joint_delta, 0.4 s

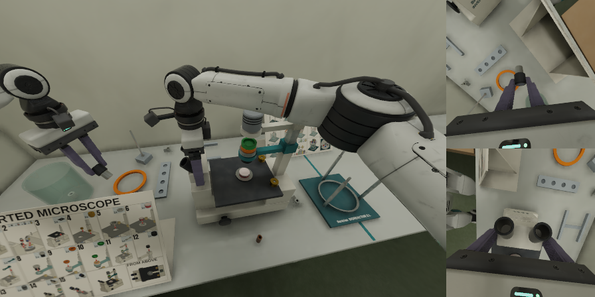R joints 98 -6 -92 66 98 -90 -30, 464 93 999, 1 0 -100, 98 21 1, 104. L joints 103 71 -97 95 95 -94 -85, 450 420 1004, 0 0 -100, -94 34 0, 30. Torso joints 388. Base. Head 2 42. Camera 154 3 1364, 74 3 -67, 4 -100 0

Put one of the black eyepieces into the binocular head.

R496500488504501512503490 L499501500501500501500491 T501 B500500500
